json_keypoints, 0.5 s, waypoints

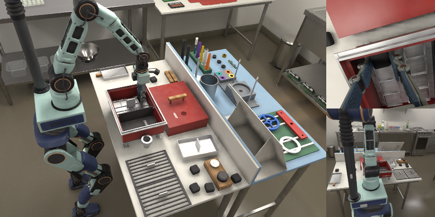R 424 0 897, 0 3 -100, 0 -100 -3, 39. Base. Camera 54 -1099 1940, 30 65 -70, 93 -37 6
{"arm": {"points": [423.8, -3.8, 1017.4, 423.7, 29.6, 898.5, 423.7, -28.9, 896.5]}, "base": [0.0, 0.0, 0.000]}

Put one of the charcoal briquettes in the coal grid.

{"arm": {"points": [423.2, -4.2, 1010.8, 423.2, 36.7, 892.1, 423.2, -36.8, 889.6]}, "base": [-0.1, 0.0, 0.000]}
